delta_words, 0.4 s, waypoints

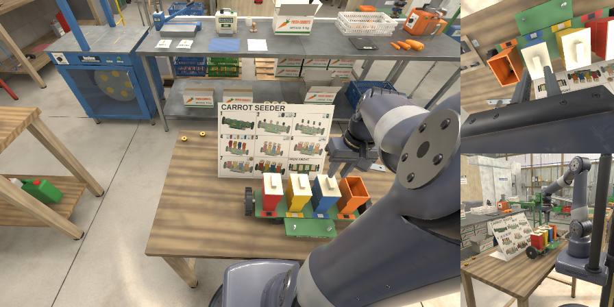R 304 480 337, 0 100 -2, -100 0 4, 26. Base. Camera 715, 0 76 65, 100 0 0

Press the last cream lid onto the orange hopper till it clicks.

R right 1 near 1 tipaway 0 B500435500
